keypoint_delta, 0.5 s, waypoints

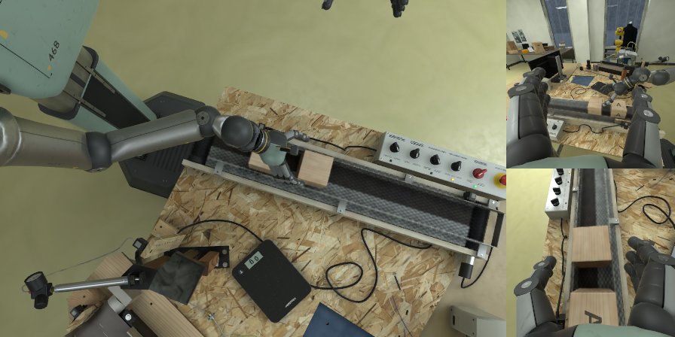R 125 941 153, 72 67 -18, -26 1 -97, 109, tips 0 -64 145, 23 63 147, 0 63 147, -23 63 147. L 229 661 442, -11 7 -99, -99 13 11, 126, tips 0 76 145, 23 -74 147, 0 -74 147, -23 -74 147. Camera 1149, -1 99 14, 100 1 0

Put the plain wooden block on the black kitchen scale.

R506505504501503501496501493t500500500i500500500m500500500r500500500 L499500499501500501501499501
